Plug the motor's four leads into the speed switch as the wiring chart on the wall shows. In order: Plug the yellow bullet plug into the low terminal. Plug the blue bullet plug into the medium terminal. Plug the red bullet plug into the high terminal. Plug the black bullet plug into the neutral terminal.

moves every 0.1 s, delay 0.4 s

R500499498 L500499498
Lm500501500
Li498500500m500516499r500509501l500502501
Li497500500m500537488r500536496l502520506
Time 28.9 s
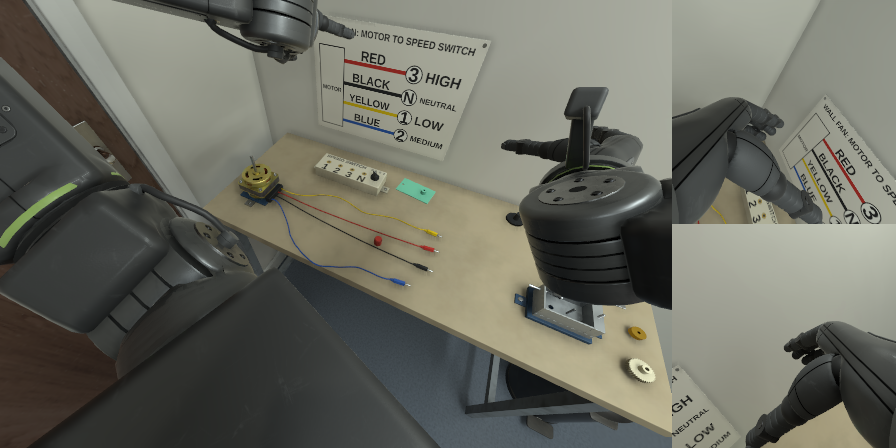C552 R565543317499537593599490505081t513490603i518589604m503590605r489590602l476588586e570485226 L493531372561540568578483440081t513510603i518411604m503411605r489410602l476412586e417496302

Li496500500m501548468r502554473l505545497
Li497500500m502536463r502545457l506552474
Lm502517472r502522461l504534460
Li499500500m501504488
Lm500502494l500500487
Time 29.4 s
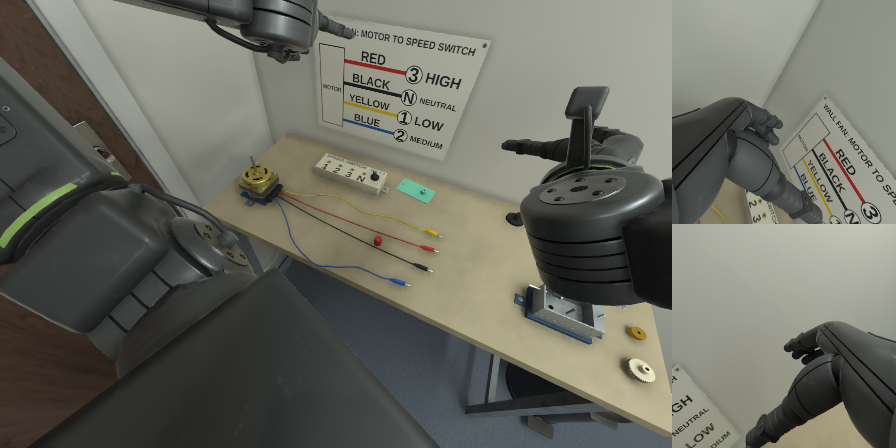C552 R565543317499537593599490505081t513490603i518589604m503590605r489590602l476588586e570485225 L493531372561541568578483440069t513510603i515411604m504447594r489445597l478433591e417496302

Lm500500496r500500498l501500498
R500497499 L500497499r500500498l500500498
R500492499e500492501 L500491498l500500498e500492501
R500483498e500484501 L500482498e500483501
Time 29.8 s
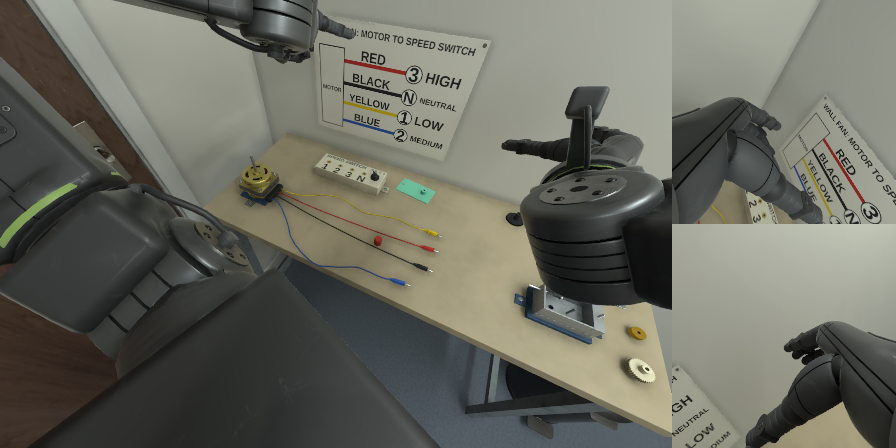C552 R565543317499537593599490505081t513490603i518589604m503590605r489590602l476588586e570485225 L493531372561541568578483440061t513511603i513411604m505464566r491467559l482467552e417496302

R500474498e500475500 L500473498r500500499l500500499e500475500
R500467498e500471497 L500466498r500499499e500471499
R500465498e500470497 L500465498e500471498
R500468498e500471499 L500468498e500471499
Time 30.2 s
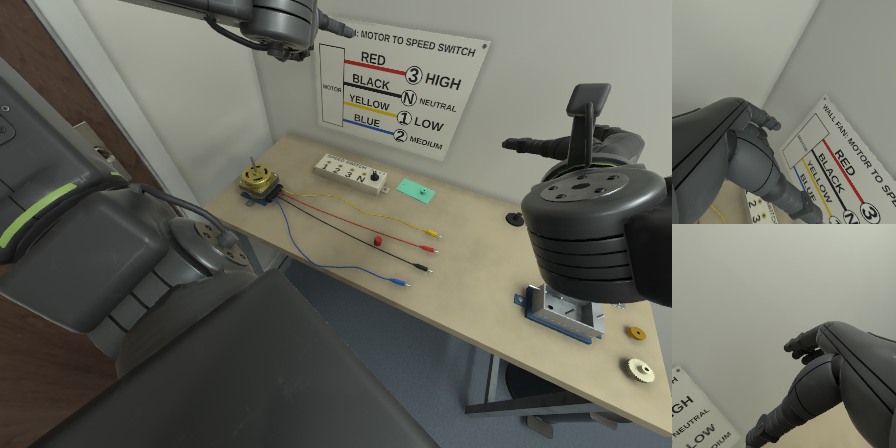C552 R565543317499537593599490505081t513490603i518589604m503590605r489590602l476588586e570485225 L493531372561541568578483440061t513511603i513411604m505463563r491467557l482467551e417496302

R500470498e500472500 L500470499e500472500
R500472499e500473501 L500472499e500472501
R500472499e500473501 L500472499e500473501
R500473498e500473501 L500472498e500473501
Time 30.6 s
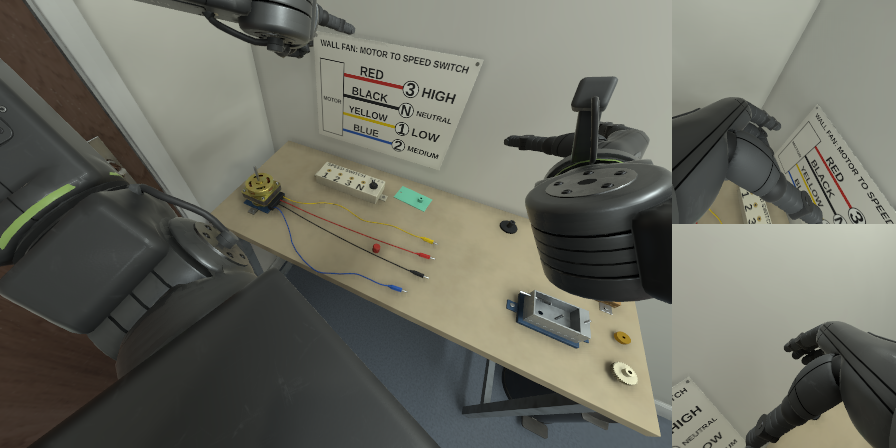C552 R565541317499537593599490505081t513490603i518589604m503590605r489590602l476588586e570484224 L493530372561541568578483440061t513511603i513411604m505463563r491466556l482467550e417496301

R499476498e500474503 L500475498e500473502
R500483498e500479506 L500482498e500478503
hold
hold
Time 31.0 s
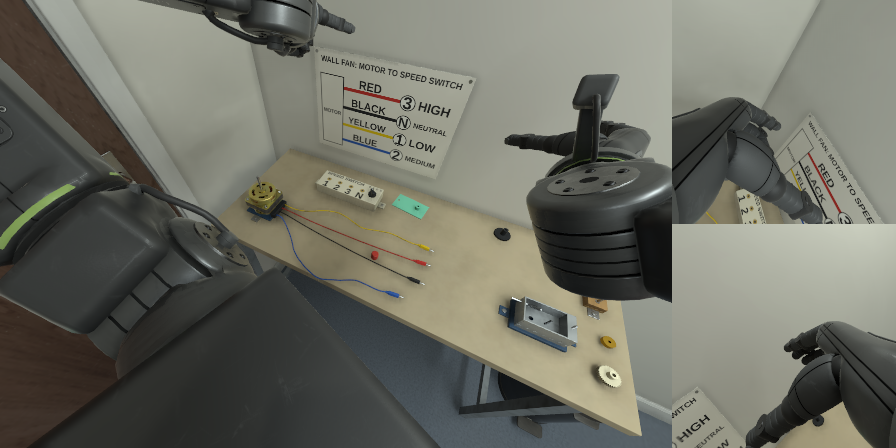C552 R565541317499537593599490505081t513490603i518589604m503590605r489590602l476588586e570484224 L493530372561541568578483440061t513511603i513411604m505463563r491466556l482467550e417496301

hold
R500498498
hold
hold
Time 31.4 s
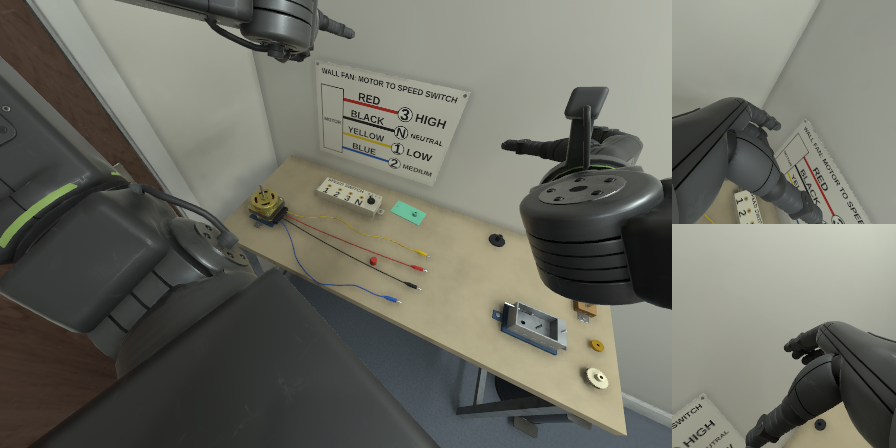C552 R565544317499537593599490505081t513490603i518589604m503590605r489590602l476588586e570485226 L493532373561540568578483440061t513511603i513411604m505463563r491466556l482467550e418497302

B500500501
B500500510
B500500525
L499499498 B500500543
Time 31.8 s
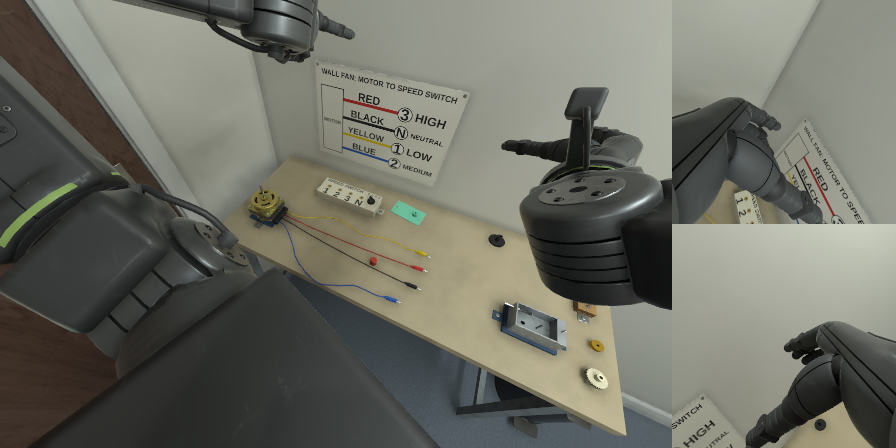C552 R565543317499537593599490505081t513490603i518589604m503590605r489590602l476588586e570485226 L493531372561541568578483440061t513511603i513411604m505463563r491466556l482467550e417497302

B500500556
B500500564
B500500566
B500500563
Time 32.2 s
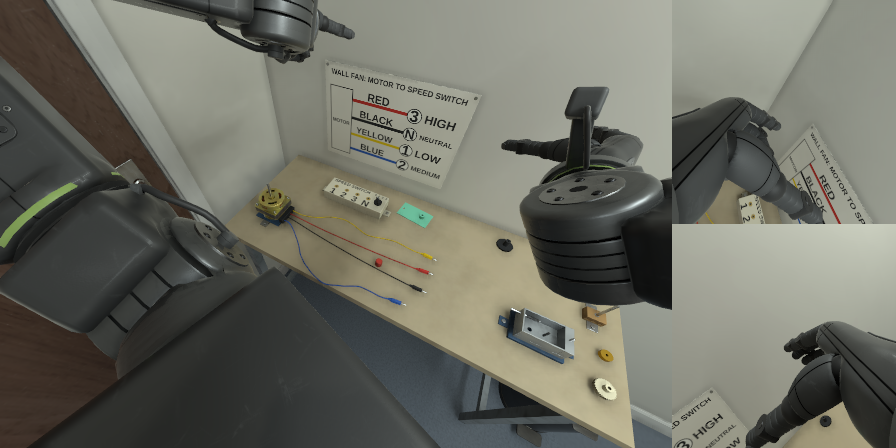C552 R564543317499537593599490505081t513490603i518589604m503590605r489590602l476588586e570485226 L493531373561541568578483440061t513511603i513411604m505463563r491466556l482467550e417497302

B500500554
B500500539
B500500521
hold
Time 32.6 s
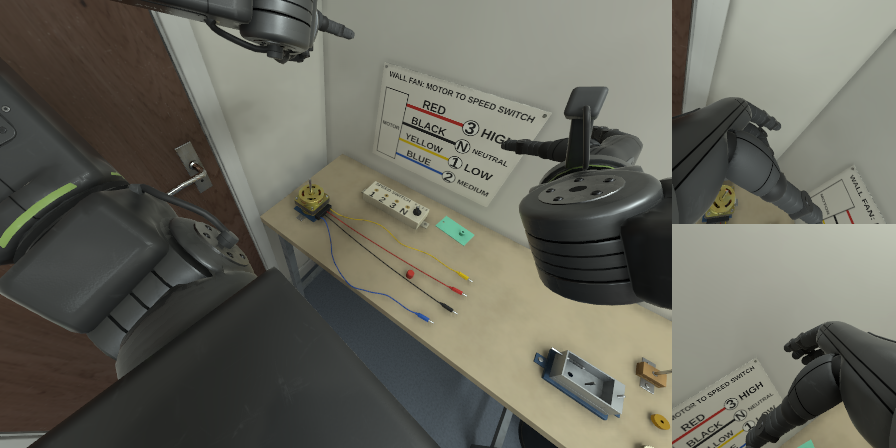C552 R565543317499537593599490505081t513490603i518589604m503590605r489590602l476588586e571485225 L493532372562540568578483440061t513511603i513411604m505463563r491466556l482467550e418497302

hold
hold
hold
hold
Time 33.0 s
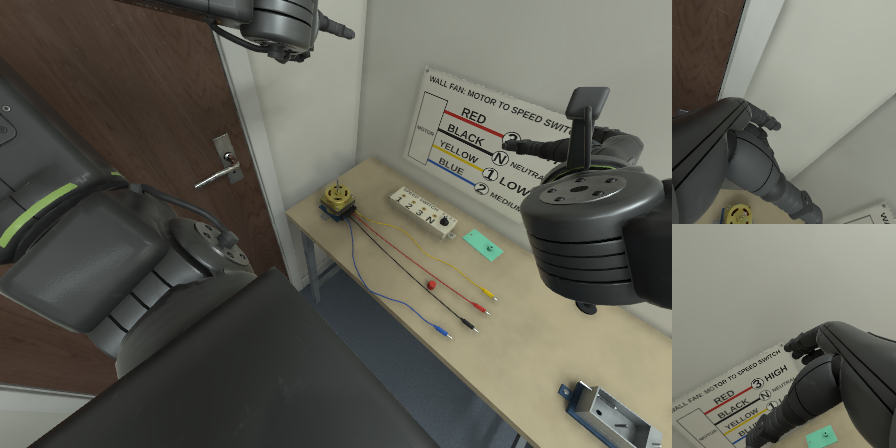C552 R565543317499537593599490505081t513490603i518589604m503590605r489590602l476588586e571485225 L494532372562540568578483440061t513511603i513411604m505463563r491466556l482467550e418496302

hold
L501503498498500498500
L504512498492501492500
L509525498483501483500e494515512
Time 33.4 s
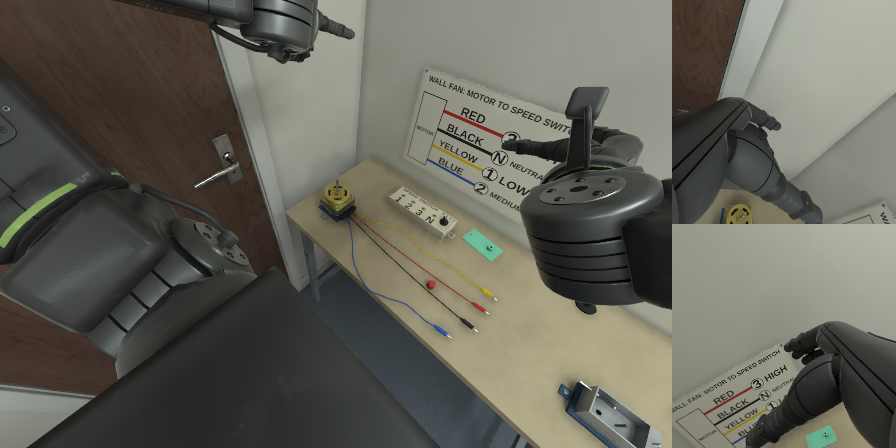C552 R565543317499537593599490505081t513490603i518589604m503590605r489590602l476588586e570485226 L493531372561541568578483440061t513511603i513411604m505463563r491466556l482467550e417497302

L516538496473502473500e491523519
L525548492463501462500e489532525
L537552486453500452500e488542531
L549551479444498442500e489554536
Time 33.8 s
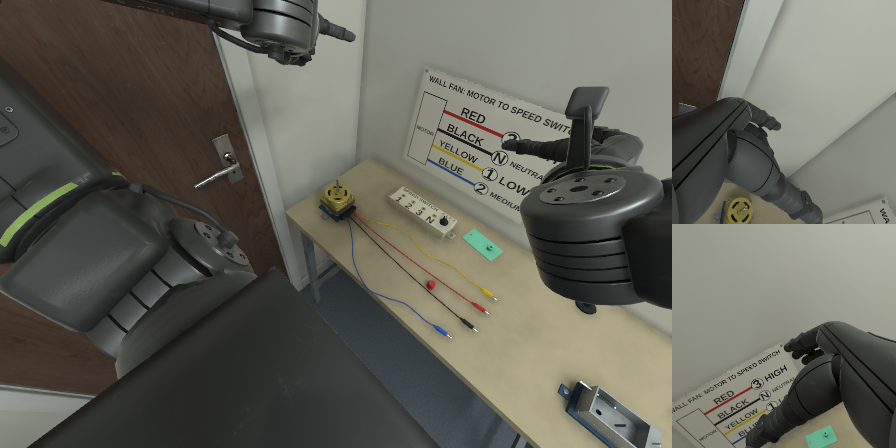C552 R565543317499537593599490505081t513490603i518589604m503590605r489590602l476588586e570485226 L495535372565541564576473441061t513511603i513411604m505463563r491466556l482467550e416499304

L560542474434495434500e493565540
L568528473426490428500e499575542
L572513479417485425500e506581542
L571503490409479425500e517588541
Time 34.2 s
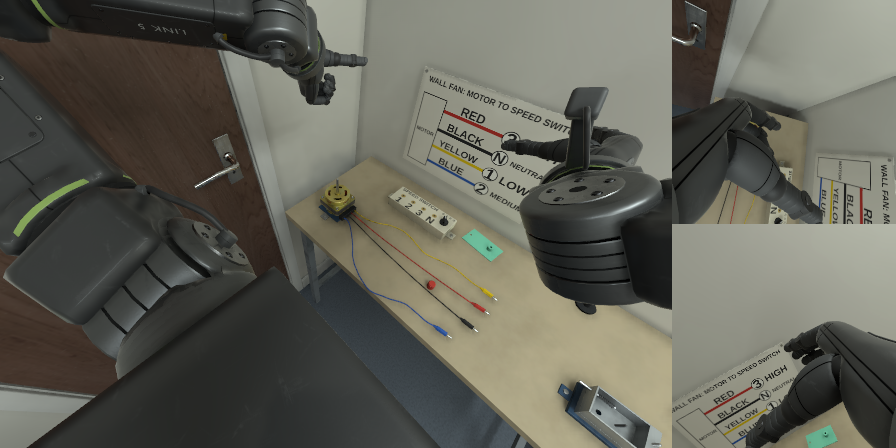C552 R565543317499537593599490505081t513490603i518589604m503590605r489590602l476588586e570485226 L506551369583531547548419467061t513511603i513411604m505463563r491466556l482467550e413511313

L567502506402474428500e528592539
L563512520396470436500e540594533
L561531527392468446500e551591527
L562556523390468458500e561586520
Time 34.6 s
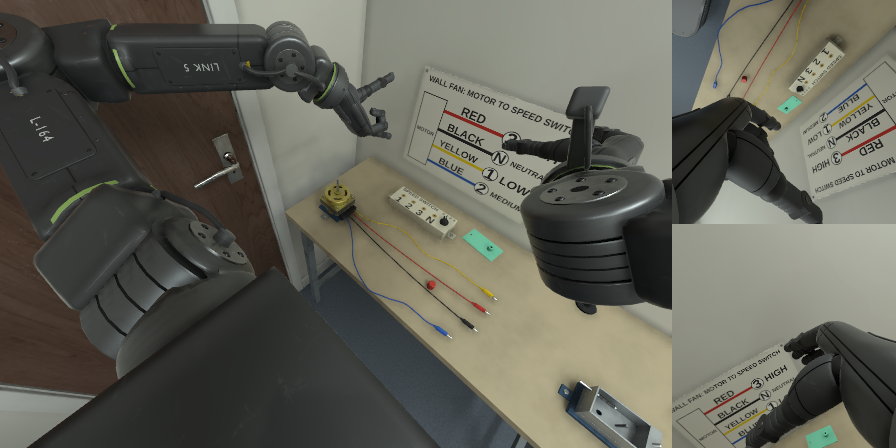C552 R565543317499537593599490505081t513490603i518589604m503590605r489590602l476588586e571485225 L528557362588498548471418550061t513511603i513411604m505463563r491466556l482467550e414535326

L565580509391469471500e568580512
L567599487394472484500
L566608460401476496500
L562606434410481506500
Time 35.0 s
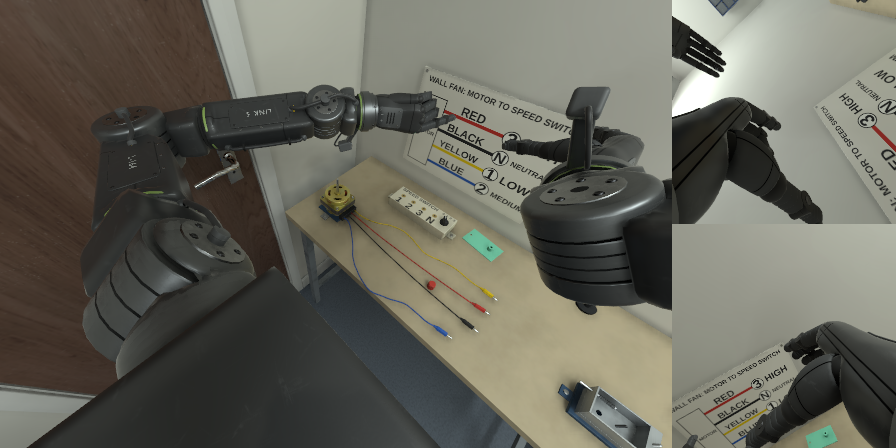C552 R565543317499537593599490505081t513490603i518589604m503590605r489590602l476588586e570485225 L547565370569520570429535561061t513511603i513411604m505463563r491466556l482467550e428563336

L554595415421486513500
L544579406433491518500e561531487
L533561408445495520500e553521488
L522544419458499519500e543514490
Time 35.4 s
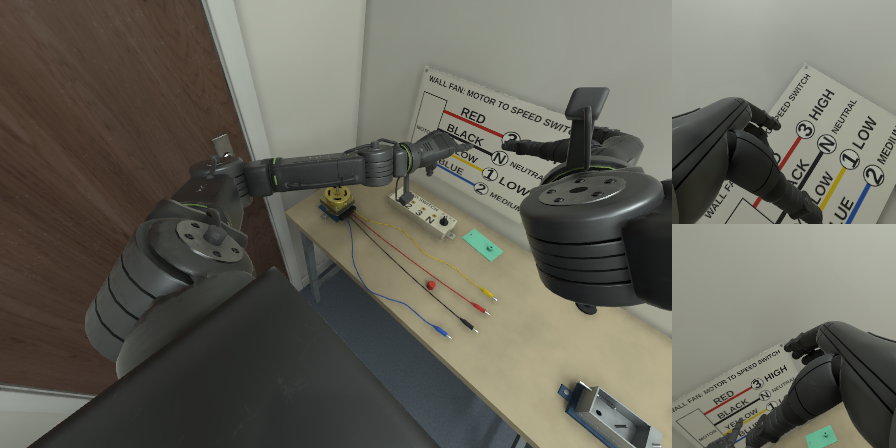C552 R564543317499537593599490505081t513490603i518589604m503590605r489590602l476588586e570485225 L567600362558575531430566472061t513511603i513411604m505463563r491466556l482467550e451585336

L514529436470500515500e533509491
L507517457481501510500
L503508476490501506500
hold
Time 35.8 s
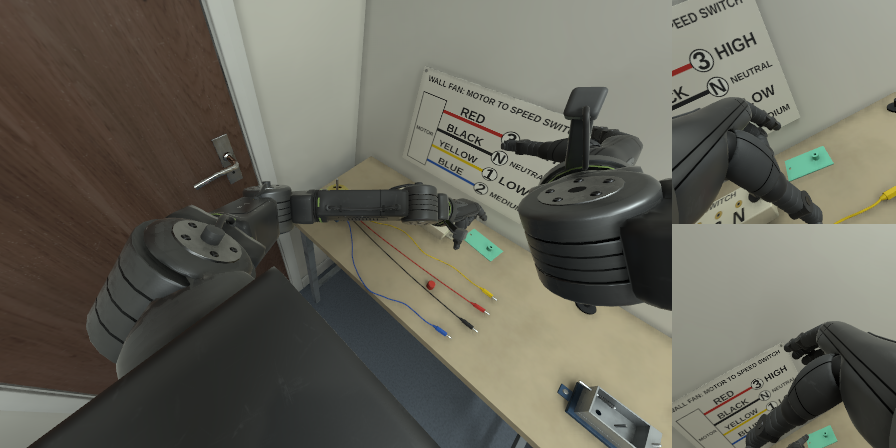C552 R564543317499537593599490505081t513490603i518589604m503590605r489590602l476588586e570485225 L579623332541588477426518436061t513511603i513411604m505463563r491466556l482467550e468594332

L500500496499500501500
hold
hold
hold
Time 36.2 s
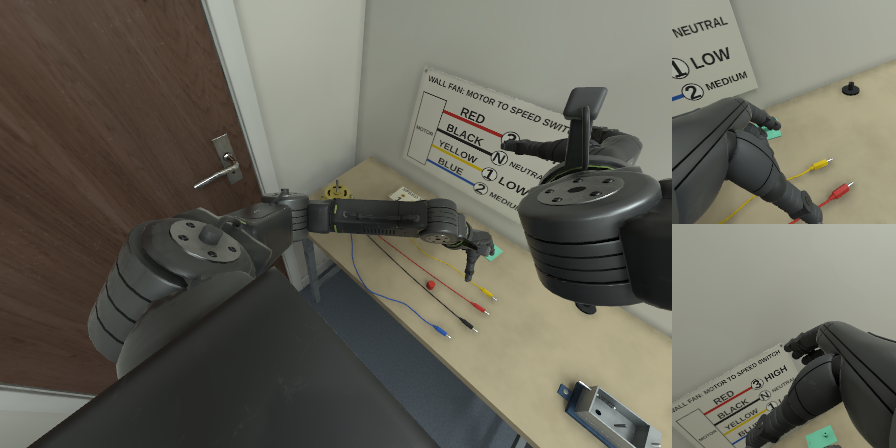C552 R564543317499537593599490505081t513490603i518589604m503590605r489590602l476588586e570485226 L581628321533587462424500435061t513511603i513411604m505463563r491466556l482467550e473596330

L503504499t500495501i500505501
L506508499t500491500i500510498
L509512498t500489496i500511496
L510513498t500488490i500512489
L510514498t500488487i500511488
L510513498t500489490i500510491
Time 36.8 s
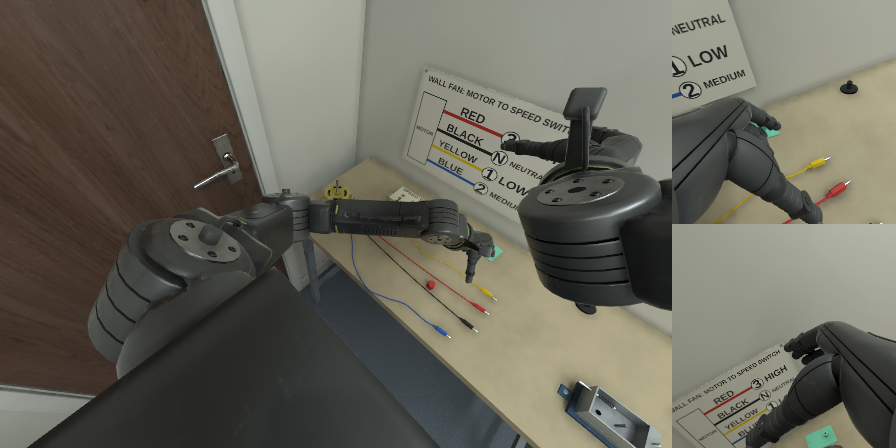C552 R564543317499537593599490505081t513490603i518589604m503590605r489590602l476588586e570485225 L581628320533587462424500435057t513508604i513414605m505463563r491466556l482467550e474596330

L510513498500499500500t501489494i501510496
L510513498t501490498i501510499
L510514499t501495499i501505500
L510514498t500498500i501505500
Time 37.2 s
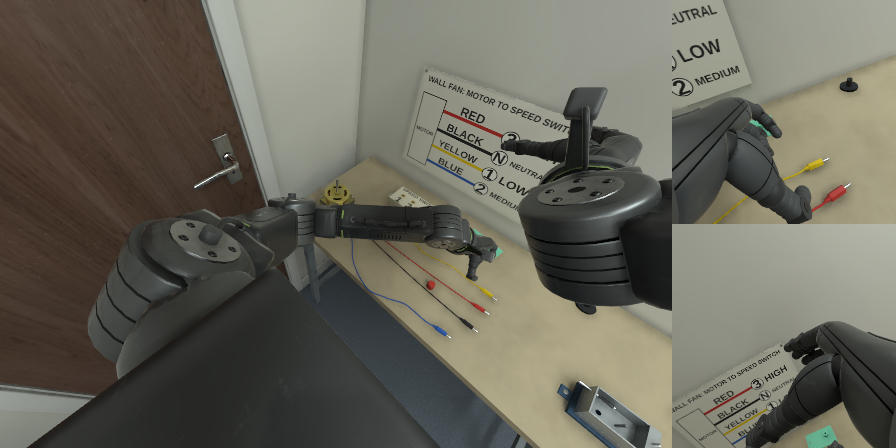C552 R564543317499537593599490505081t513490603i518589604m503590605r489590602l476588586e570485225 L585633320533587462424500435033t513492594i513431593m505463563r491466556l482467550e477598328

L510514499
L509514498
L509514499t500497500
L509513498
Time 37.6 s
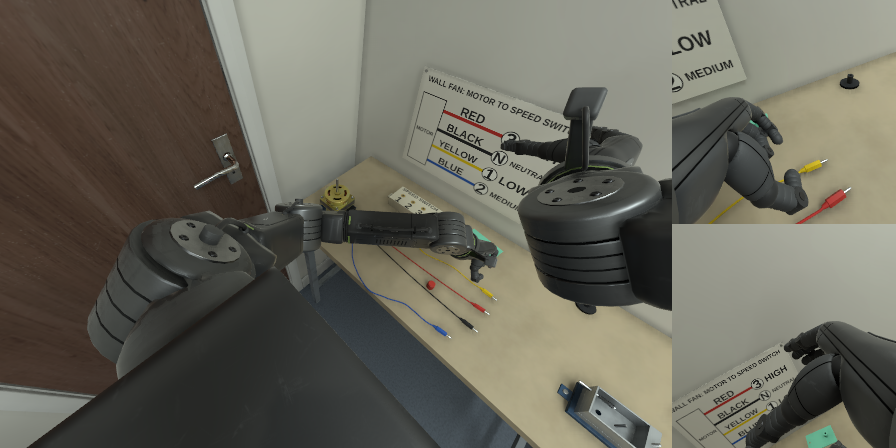C552 R564543317499537593599490505081t513490603i518589604m503590605r489590602l476588586e570485225 L588637320533587462425500434018t514482590i514441591m505463563r491466556l482467550e481599326

L509514498500499500500t501496500
L508514499t500498499i500504499m500500499r500500499
L508515499t500499500i499500500m500500499
L507515499t500497499i500503499
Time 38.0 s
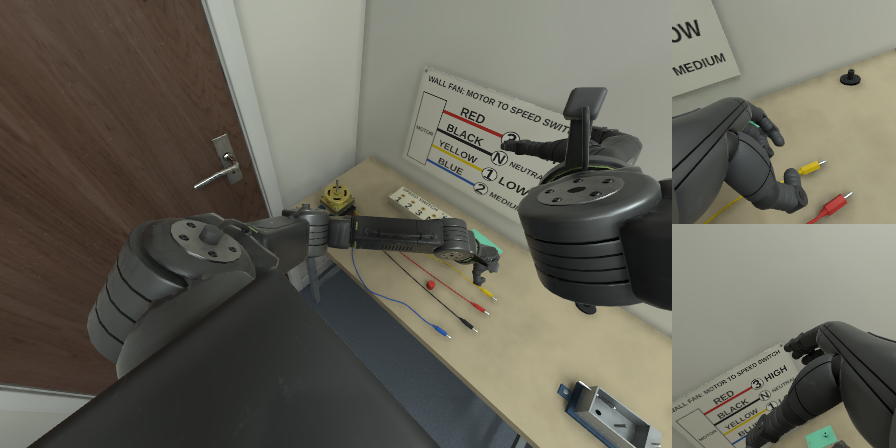C552 R564543317499537593599490505081t513490603i518589604m503590605r489590602l476588586e570485225 L591642320533587462425500434015t514481590i515443591m505463563r491466556l482467550e484601324

L507515498t500500501i500498501m500500501
L506516499
L505516499
L504516499
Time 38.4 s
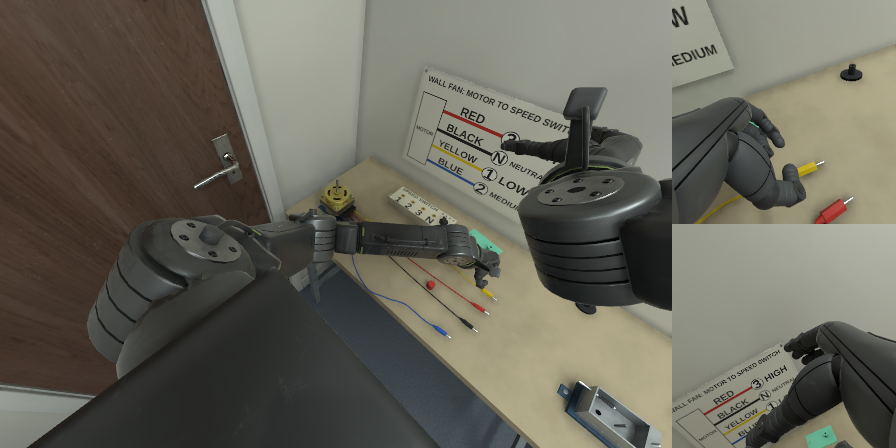C552 R564543317499537593599490505081t513490603i518589604m503590605r489590602l476588586e570485226 L594647320533586462425499434012t514478590i515445591m505463562r492466555l482467550e487602321

L503516499
L502516499
L502511499
L500506499
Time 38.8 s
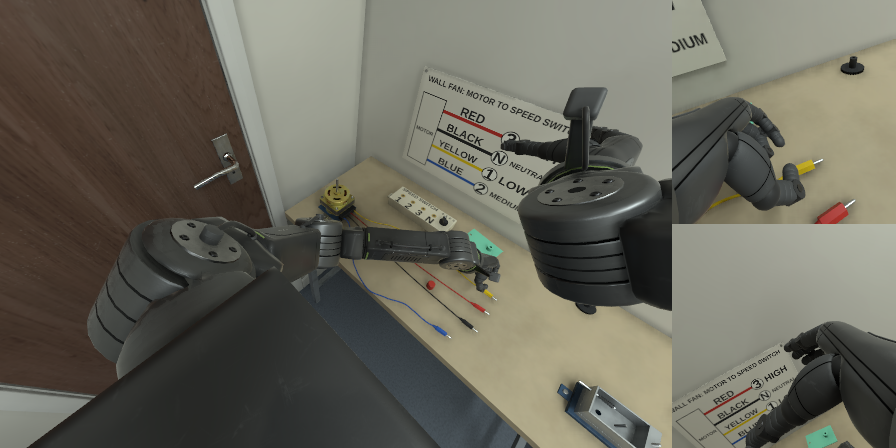C552 R564543317499537593599490505081t513490603i518589604m503590605r489590602l476588586e570485226 L596652320533586462425499434012t514478591i515443592m505463563r492466555l482467550e490603319

hold
hold
hold
L500499499
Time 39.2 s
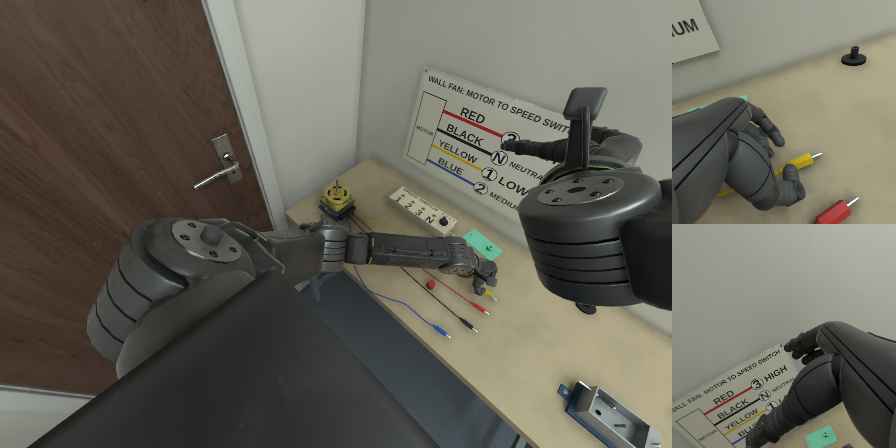C552 R564543317499537593599490505081t513490603i518589604m503590605r489590602l476588586e570485226 L597657320533586462425499434012t514478591i515443592m505463563r492466555l482467550e491603317

hold
L500500498501499499500
L501502497
L501504496
L501505497
L500506498
L499507499
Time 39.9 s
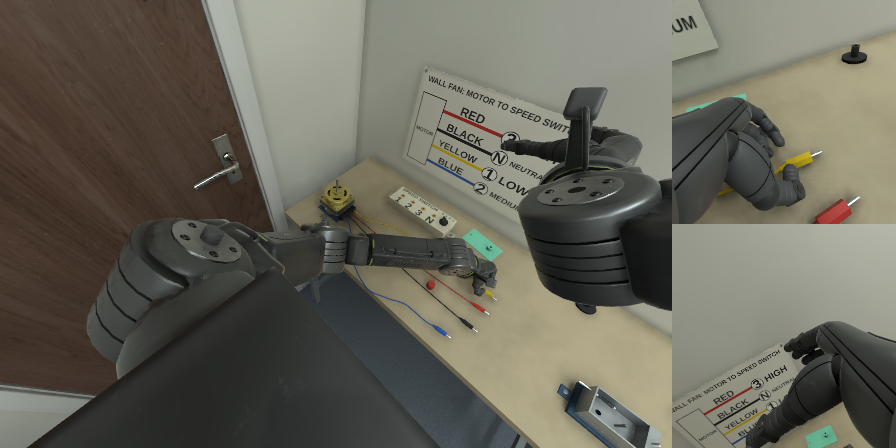C552 R564543317499537593599490505081t513490603i518589604m503590605r489590602l476588586e570485225 L597658320533587463426500433012t514478591i515443592m505463563r492466555l482467550e491604316

L499507499
L499507499
L499507499
L500507499
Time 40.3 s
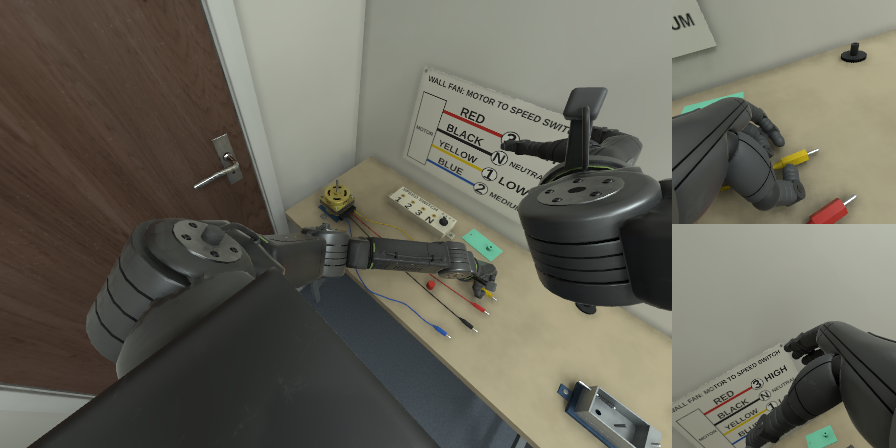C552 R564543317499537593599490505081t513490603i518589604m503590605r489590602l476588586e570485226 L598660319534587463426501433012t514478591i515443592m505463563r492466555l482467550e492605315

L500499499
Lt499500500
Li499500500
hold
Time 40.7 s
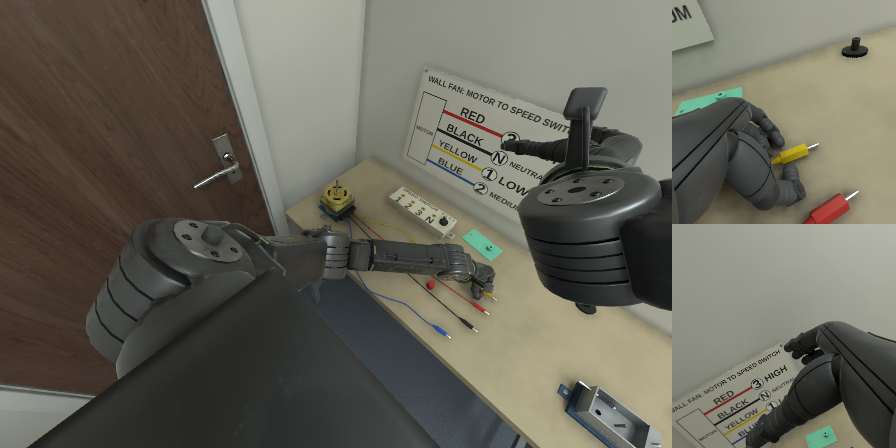C552 R564543317499537593599490505081t513490603i518589604m503590605r489590602l476588586e570485226 L598661319534586463426501433012t515478590i515443592m505463563r492466555l482467550e493605315

hold
hold
Lt500496500i500504500
Lt500495500
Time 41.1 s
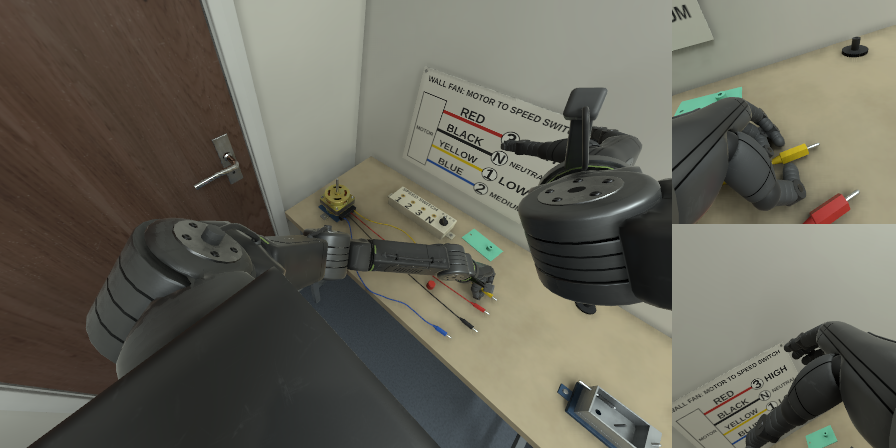C552 R564543317499537593599490505081t513490603i518589604m503590605r489590602l476588586e570485226 L598661319534587463426500433012t515478590i515443591m505463563r492466555l482467550e492605315

L500499498i500505500
Li500505500
Li500505500
Lt500499500i500505500
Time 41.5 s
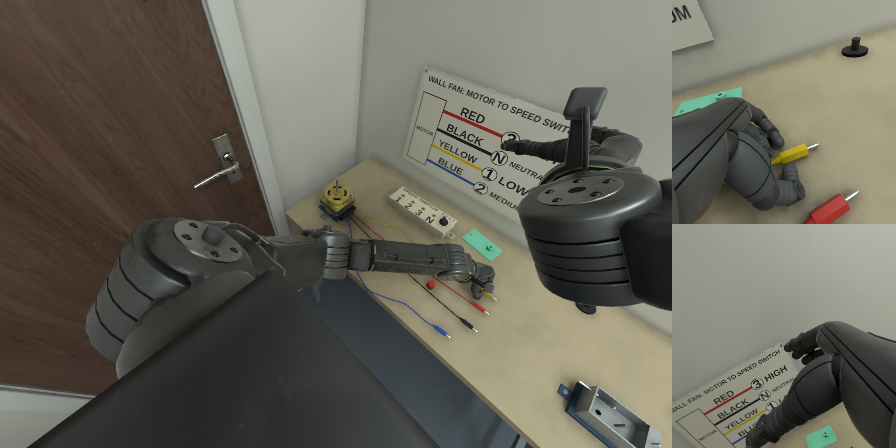C552 R564543317499537593599490505081t513490603i518589604m503590605r489590602l476588586e570485226 L598661319534587463426501433010t514476590i514445592m505463563r492466555l482467550e492605315

Lt500498500i500505500
Lt500502500i500501499
L499496499t501493496i502508495m500500498r500500499l500500499
L499492499501500501500t502485491i503514489m500500497r500500498l501500498
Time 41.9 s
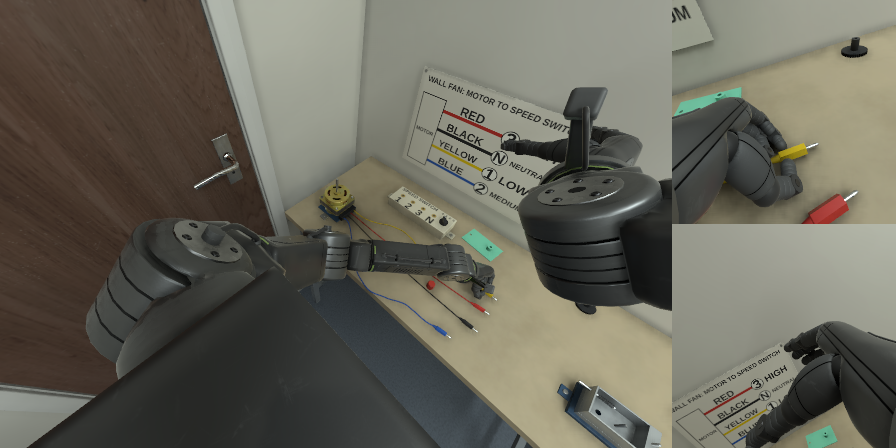C552 R564543317499537593599490505081t513490603i518589604m503590605r489590602l476588586e570485226 L598661319534587463426501433003t514473590i515450592m505463563r492466555l482467550e492605315

L499483499505501502500t503479487i504518486r500500497
L499475501511503504500t503482489i503516489m500500497l501499498
L496469508517505506500t502485492i502514492m500500497r500500498l501500498
L491468517523507508500t502489494i502510495r500500498
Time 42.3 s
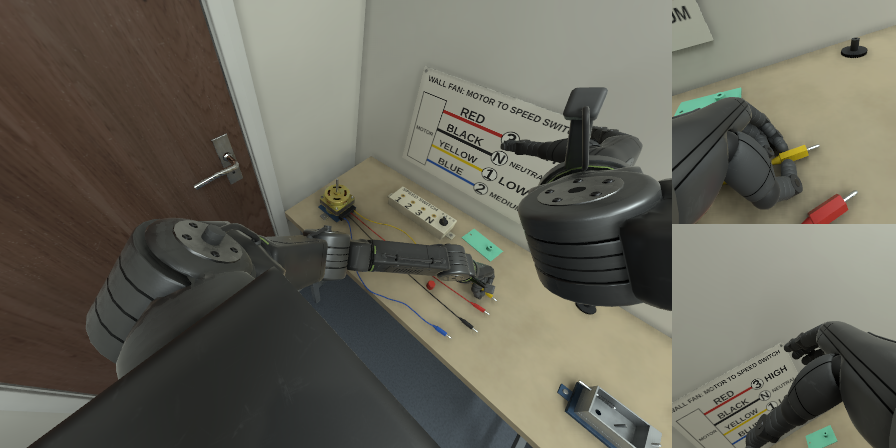C552 R564543317499537593599490505081t513490603i518589604m503590605r489590602l476588586e570485226 L598661319534587463426501433002t514472590i516453591m505463562r492466555l482467550e492605315

L486468528526508510500t501487493i502511494m500500497r500500498l500500498
L482470535528508511500t502485491i503513491r500500498l500500498
L480470540529509511500t502483489i503515489m500500497r500500498
L479471541530509511500t503481488i504517488r500500498l500500498e491476525
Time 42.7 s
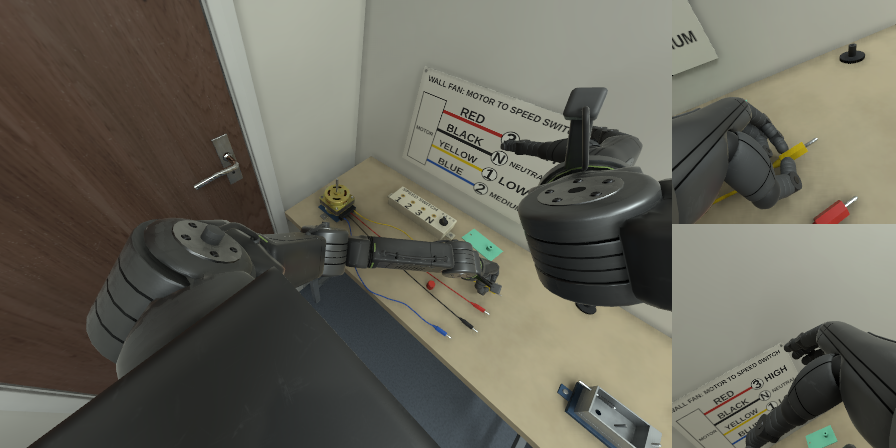C552 R564543317499537593599490505081t513490603i518589604m503590605r489590602l476588586e570485226 L597653320529592473423505436000t515472590i516454591m505463558r492466552l483467547e491603318

L478472542530509511500t503479486i504519485m500500498r500499498l500499498e490476525
L477472542530509512500m500499498
L477473542530509512500
L477474543530509512500t503481488i504517487r500499499l500499499
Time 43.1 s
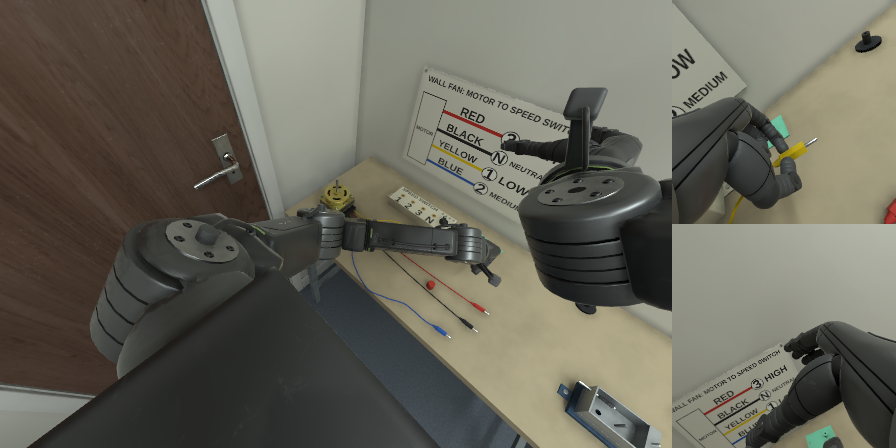C552 R564543317499537593599490505081t513490603i518589604m503590605r489590602l476588586e570485225 L591644333517599501417515447000t515471590i516454591m505463555r492467550l482467545e488596326

L474479548530509511500t502485491i503514491
L470485553529508511500t501490494i502509494m500500499r500499499
L466493559528508510500t501491495i502509495e475484514
L463497563527508510500r499499499e474485513
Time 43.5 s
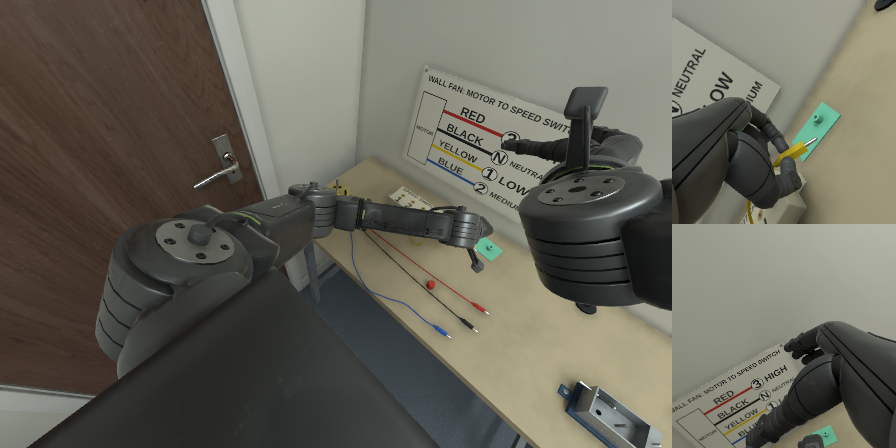C552 R564543317499537593599490505081t513490603i518589604m503590605r489590602l476588586e570485225 L584635347506594533410520462000t515471590i516454592m505462553r492466548l482466543e484589333

L461501565527508510500e473488510
L460503565527508510500e474492507
L460503565527508510500i500509494m500500501e477495505
L462505562526508510500t501488494i500511493e481498502
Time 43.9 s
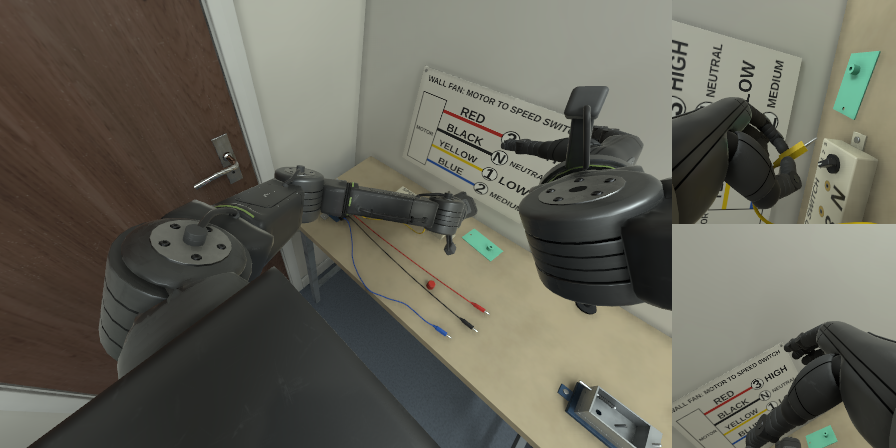C552 R564543317499537593599490505081t513490603i518589604m503590605r489590602l476588586e570485225 L574630366500579561405519477001t515471590i516453592m505462552r492465547l482465543e476584338

L468511551523507509500t502486492i501513491e489505498
L476518537519505507500t503484490i501515489e497511494
L486520521514504505500t503482489i503517487
L493518509t503481487i504518486
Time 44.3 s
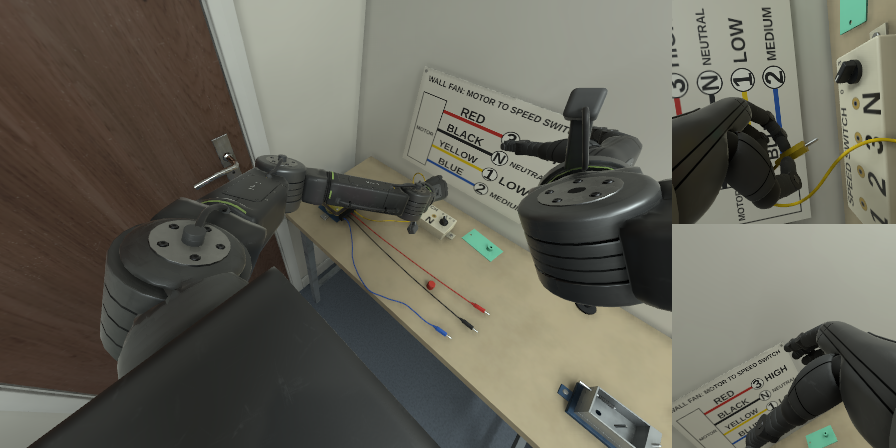C552 R564543317499537593599490505081t513490603i518589604m503590605r489590602l476588586e570485225 L562631388499557582401513490001t515471590i518454592m505462552r491464547l482465542e468582340

L498510502504501502500t503481488i504517487
Lt502486492i503514491m500500499r500499500l500499500
L500501498t501491495i502509494r500499499
Lr500499500
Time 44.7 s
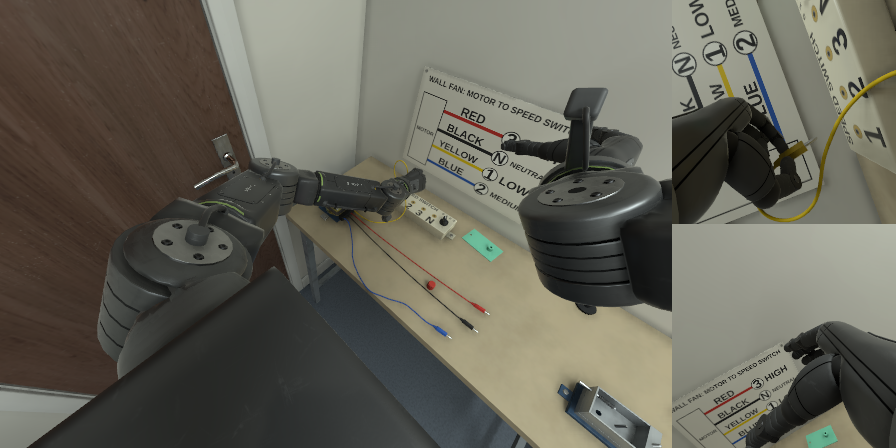C552 R564543317499537593599490505081t513490603i518589604m503590605r489590602l476588586e570485225 L554636401501539592400506498001t515471590i516454592m505462553r491464547l482465542e468585338

hold
Lm500500501
hold
hold
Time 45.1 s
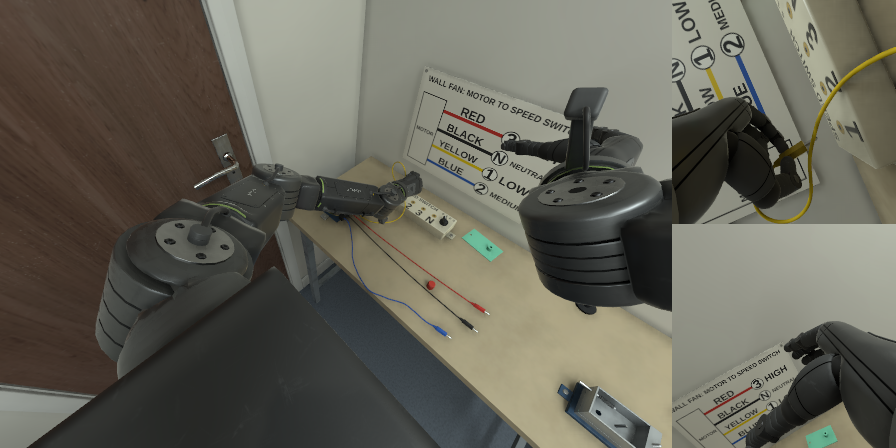C552 R564543317499537593599490505081t513490603i518589604m503590605r489590602l476588586e570485225 L554638402501538593400505499001t515471590i517453592m505462552r491464546l481464542e468586337

L500497498
hold
L500497498
hold
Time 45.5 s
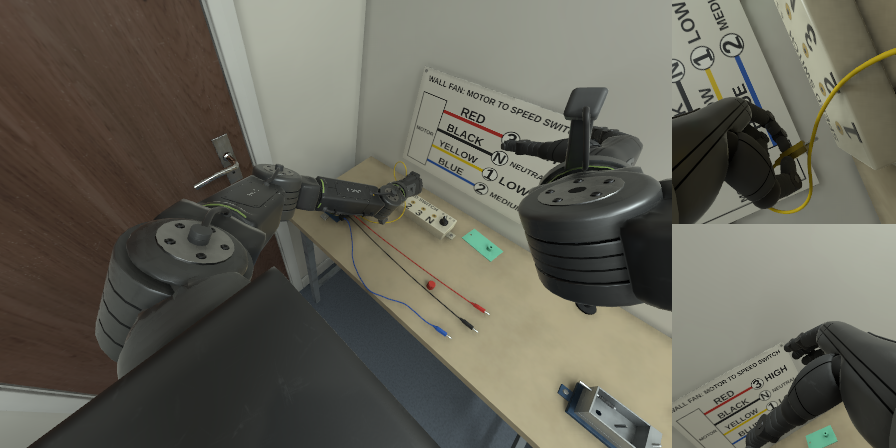C552 R564543317499537593599490505081t513490603i518589604m503590605r489590602l476588586e570485225 L554638401501538593400505499001t515471590i518453592m505462553r491463547l481464542e468586337

hold
hold
L501502500502500500500
L502506502504500500500
L502509502504500500500
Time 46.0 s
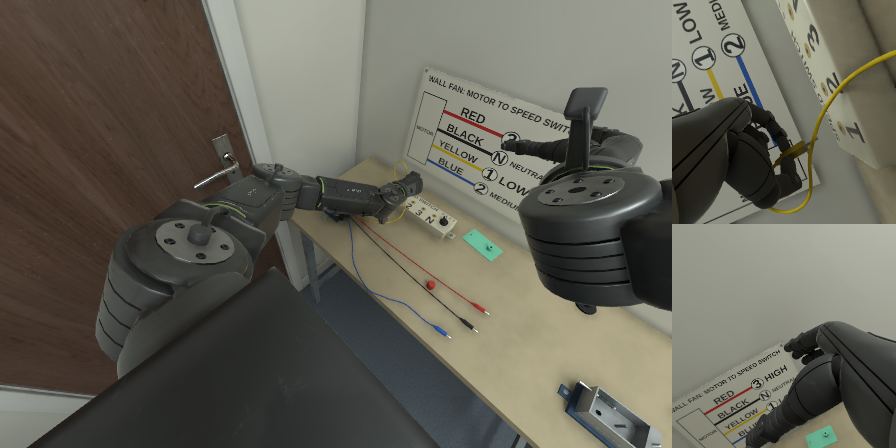C552 R564543317499537593599490505081t513490603i518589604m503590605r489590602l476588586e570485225 L554637401501538593400505499001t515471590i518453592m505462553r491463547l481464542e468586338

L502510502504500500500
L502509501503500500500
L501507500t502491496
L501504499
Lt501490495i500511493
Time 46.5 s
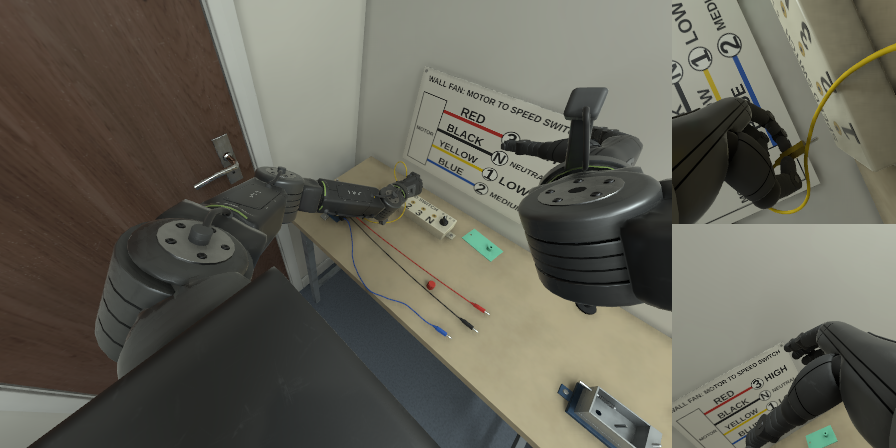C552 R564543317499537593599490505081t513490603i518589604m503590605r489590602l476588586e570485225 L555639402501535594400505499001t515471590i518453592m505462553r491463547l481464542e470588336

hold
hold
hold
hold
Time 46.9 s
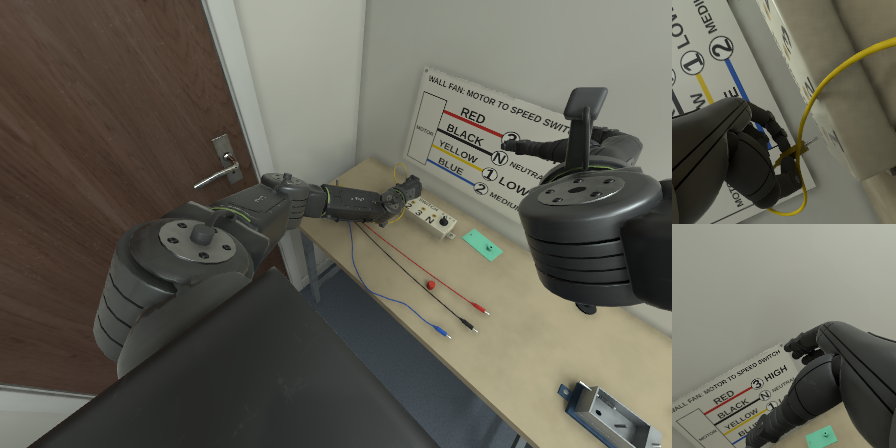C552 R564543317499537593599490505081t513490603i518589604m503590605r489590602l476588586e570485225 L555642403501533595400505499001t515471590i518453592m505462553r491463547l481464542e472590335

hold
L498499497
L497499495
L497501495
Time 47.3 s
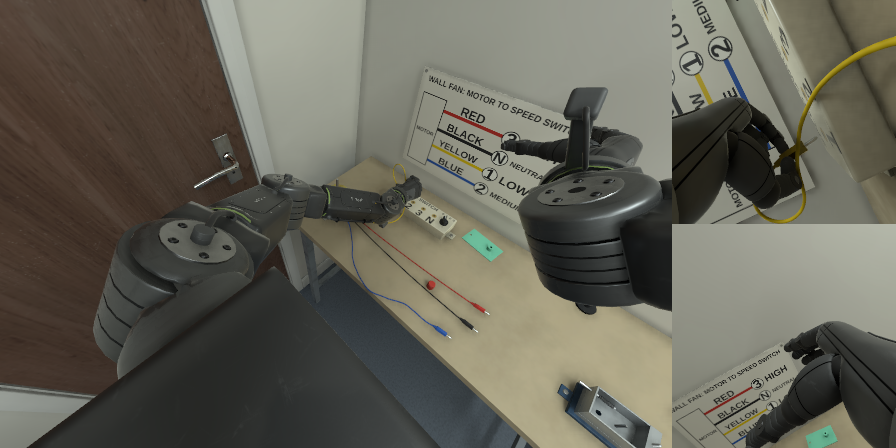C552 R564543317499537593599490505081t513490603i518589604m503590605r489590602l476588586e570485225 L555642403501533595400505499001t515471590i516453592m505462553r491463547l481464542e472590335

L498504496
L499505497
L500505496
L502503495
L502502495
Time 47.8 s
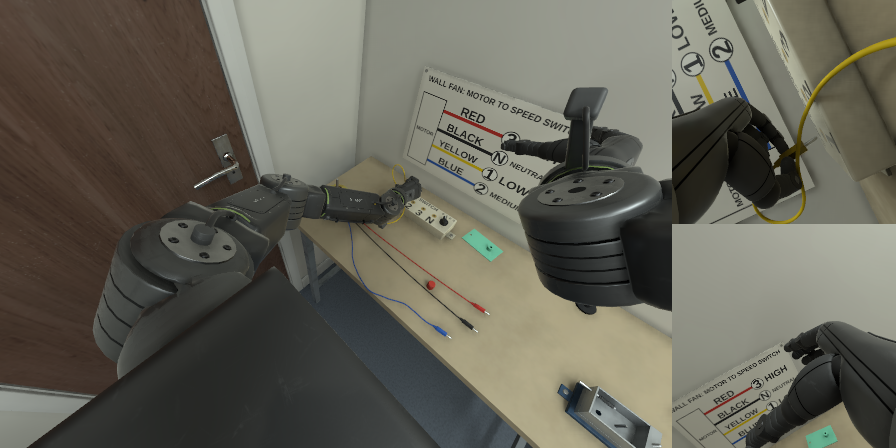C552 R564543317499537593599490505081t513490603i518589604m503590605r489590602l476588586e570485225 L554642402501533595400505499001t515471590i516453592m505462553r491463547l481464542e471590335

L502503495t501489495
L502505496t502487494i503513492
L501506497t502485492i503515490
Lt503483490i504517488
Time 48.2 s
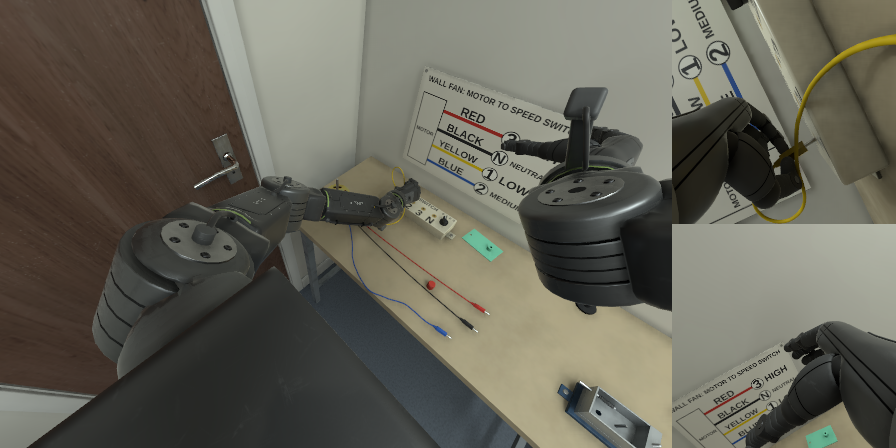C552 R564543317499537593599490505081t513490603i518589604m503590605r489590602l476588586e570485225 L554644401501532595400505499001t515471590i516453592m505462553r491463547l481464542e472591334

Lt504481489i504519486
Lt505479487i505521484
Lt505478485i505521482
Lt505477485i505522481
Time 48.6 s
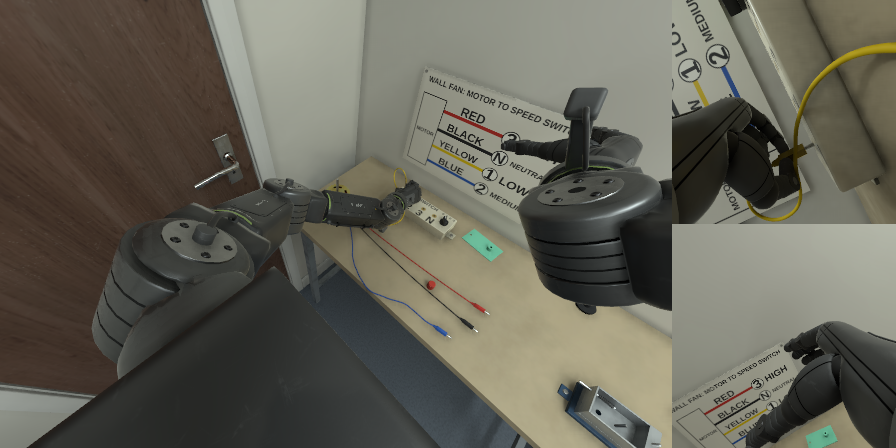C552 R564543317499537593599490505081t513490603i518589604m503590605r489590602l476588586e570485226 L555646401501533595400505499001t513471590i515453593m505462553r491463547l481464542e473592334

hold
Lt504480487i504519484m500500501r500501501l500501501
Lt503489494i502510492m500501504r500502503l501501503
L501500499t502499499i500498497m500500505r500501505l501502504
